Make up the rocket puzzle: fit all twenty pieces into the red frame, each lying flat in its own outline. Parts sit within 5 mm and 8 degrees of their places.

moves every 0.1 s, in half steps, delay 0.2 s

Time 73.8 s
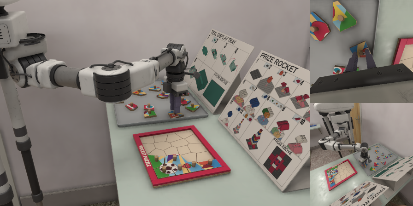C524 R517623509499600501543501410024e472565430

hold
hold
R500500500500500498476
hold
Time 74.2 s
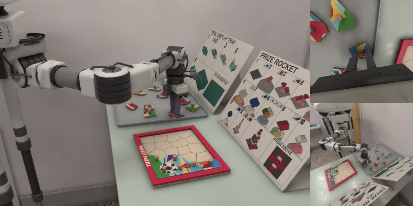C524 R517625509499600501543501410024e472566430

hold
hold
hold
hold
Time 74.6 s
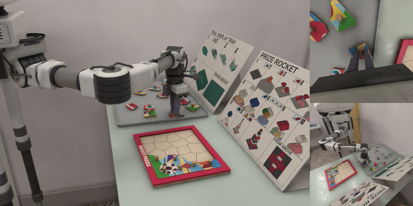C524 R517625509500600501543501410012e472566430

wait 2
R500478500
R500458498e498470500
R504450486500502500500e494468494
R508458468500504500500
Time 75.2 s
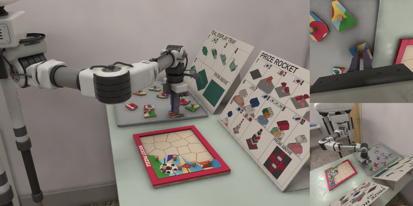C524 R517623509500600501543501410011e471565430

R515470444500508502500
R519480424500512500500
R523486402500516500500e461490452
R527492386500516500500
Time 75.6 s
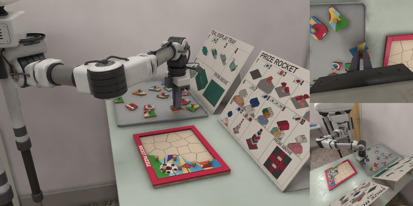C524 R519615501500600501540501408011e469560426

R529496378498518500500
R529500378500518500500e458502456
R529502378500518500500e458500460
R529504376500518500500e460504464
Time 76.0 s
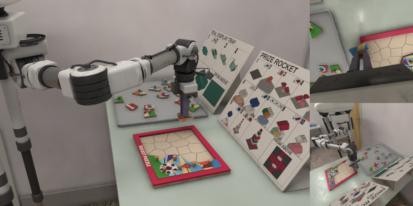C524 R525614479500600501529501404011e460560416

R529508376498520500500e464508470
R529508380498518500500e470506476
R525512392498516500500e476504482
R521512408500514500500e486508488
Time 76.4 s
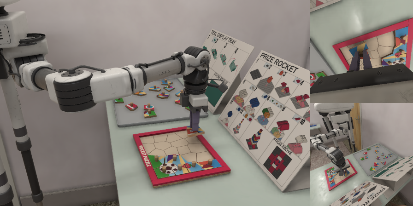C524 R530615454500600501516501401011e452561409

R517512432500510500500e488504492
R512508456500506500500
R506504478
R502500492498502500500
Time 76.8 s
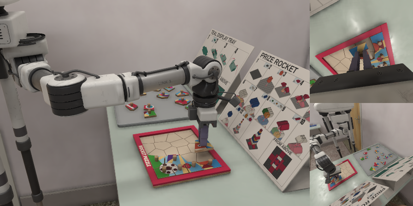C524 R534617437500600501508501400011e449562406

hold
hold
hold
R500508500502500498500
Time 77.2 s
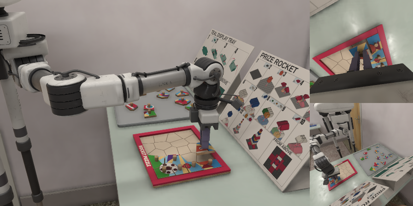C524 R535617435500600500506500400011e449562406

R500516500
R500522500
R500524500
R500522500
R500520500
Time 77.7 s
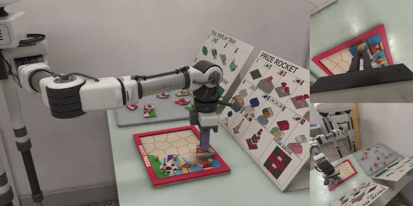C524 R535620435501600501506501400011e448564406

R502514498
R504510494
hold
R502502498
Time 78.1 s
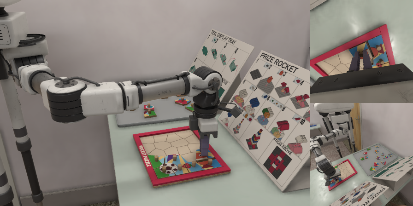C524 R535624435501600501506501400011e448566406

hold
hold
R500502500500500500513
hold
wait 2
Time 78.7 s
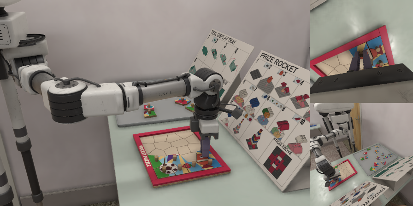C524 R535624435501600501506501400011e449566406

hold
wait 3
R500480500
R500462502
R500454514e504472504
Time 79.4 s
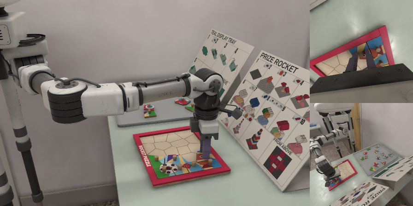C524 R535624435501600501506501400024e449567406

R498462532
R497472558
R495480582
R495488606e528490524
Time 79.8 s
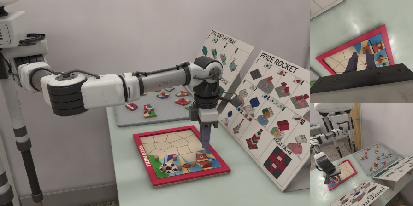C524 R535616439501600501506501400024e449562406

R493494620e540490534
R493498628e544492540
R493500630e547496547
R493500628e549494553
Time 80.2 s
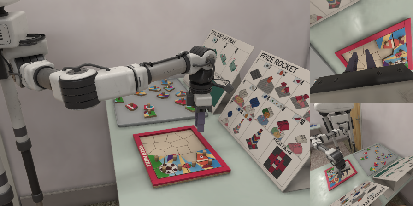C524 R534614460501600501506501400024e455560411

R493500628e551496559
R493500630e551496565
R493500630
R493500628
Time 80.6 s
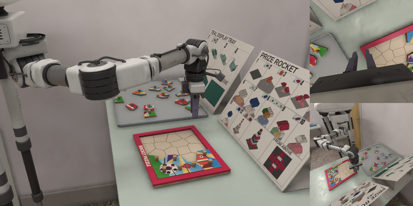C524 R533614486501600501506501400024e465559421

R493500628500498500500e549498585
R493500628e545496589
R493500628e543496596
R493502628e537500598
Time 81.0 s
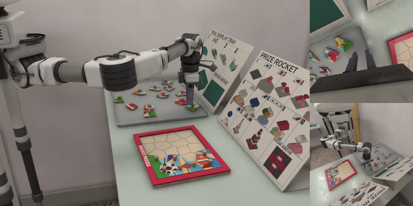C524 R531614511500600500507500400024e475559436

R493506628e531502600
R493508628e527502608
R493512626500500500500
R493514614
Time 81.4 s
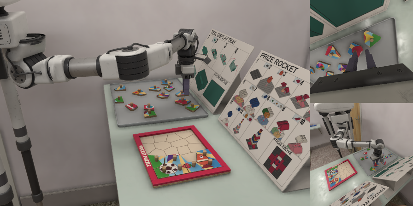C524 R530615537500600500507500400024e483559456

R493516596
R495514570
R497510548e500500544
R500506524
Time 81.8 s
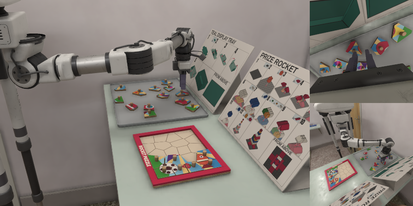C524 R529617559500600500507500400024e486561477

hold
hold
R500500500
hold
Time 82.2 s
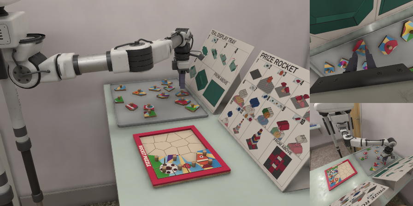C524 R528619563500600500507500400024e486561483

R502506502
R502516502500498500500
R502524502
R500526500
R500524500
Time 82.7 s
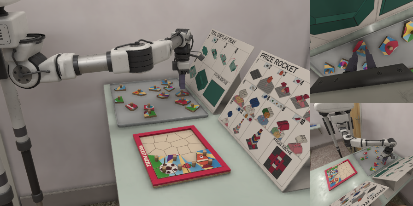C524 R529620563500600500507500400024e486562483

R500518498
R500510500
R500504500
R500502500
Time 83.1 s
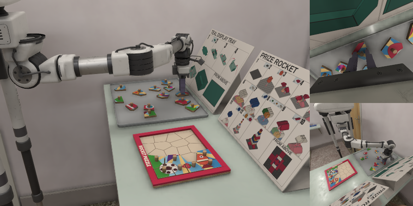C524 R529624563500600500508500400024e486565483

R500502500500500500476
R500500500
R500500500
hold
hold
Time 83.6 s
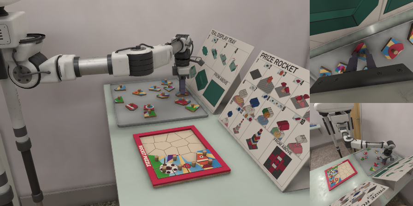C524 R529625563500600500508500400024e486565483

hold
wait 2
R500478500
R500458498
R500450486500496500500
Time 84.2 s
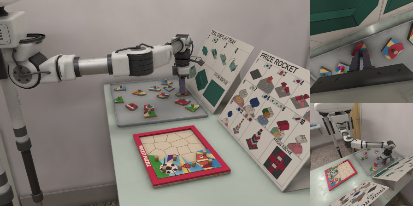C524 R529625563500600500508500400011e486565483

R500458468500492500500e498472468
R499470442500486502500
R497478418500480502500
R497488396500474500500
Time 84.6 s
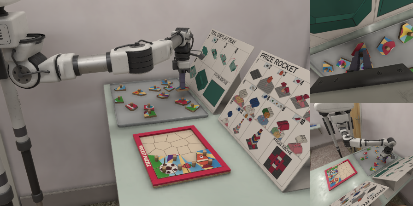C524 R529617561500600500510500401011e486561480

R497494382500470500500e483496388
R497498372500468500500e475496384
R495498370498468502500e469498390
R495500372498468502500e465502398
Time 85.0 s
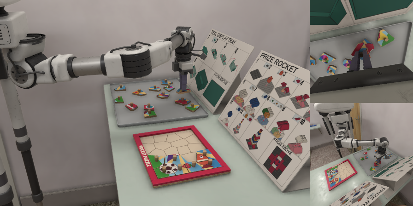C524 R528614541500600501527501404011e484560461

R495500374500466502500e459500402
R497500372500466500500
R497500372500468500500
R495500372498468500500e447506417
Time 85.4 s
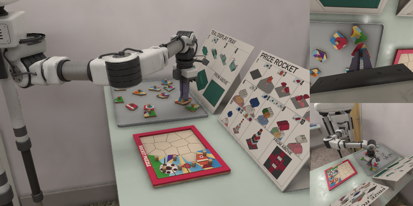C524 R527614516500600501548501412011e477559440

R495500372498468500500e443504421
R495500370498468500500e439500425
R497500372500468502500e441504433
R497502372500466502500e437506437
